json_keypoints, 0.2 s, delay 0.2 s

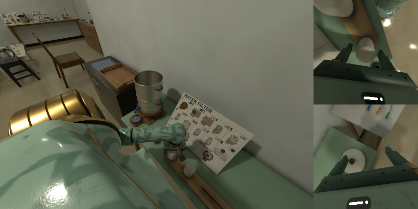R 336 -512 248, 42 -43 -80, -71 -70 1, 110. L 333 222 79, 1 0 -100, -80 59 -1, 76. Base. Head 52 44. Camera 93 64 731, 44 56 -70, 79 -62 0
{"right": {"points": [285.6, -460.0, 344.0, 382.0, -465.8, 247.6, 289.8, -557.4, 248.5]}, "left": {"points": [332.1, 222.3, 198.7, 294.3, 250.4, 78.4, 371.4, 193.3, 79.1]}, "base": [0.0, 0.0, 0.000], "head": [0.905, 0.776]}

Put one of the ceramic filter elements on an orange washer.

{"right": {"points": [285.6, -459.9, 344.1, 382.1, -465.6, 247.7, 289.8, -557.2, 248.5]}, "left": {"points": [332.5, 222.2, 193.4, 321.5, 230.2, 73.3, 344.5, 213.4, 73.5]}, "base": [0.0, 0.1, 0.000]}
